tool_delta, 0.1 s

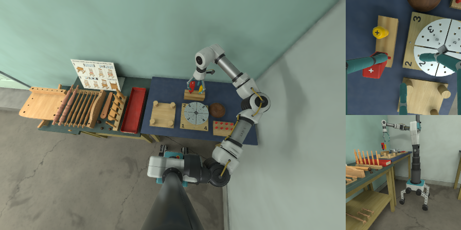R 177 760 511, 4 100 -2, -45 0 -90, 72, tips 0 -42 200, 37 21 199, -37 21 200. Base. Camera 1850, 0 93 36, 100 0 0

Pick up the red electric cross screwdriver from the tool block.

R468463488502501543501t500500500i500500500m500500500 B500500500
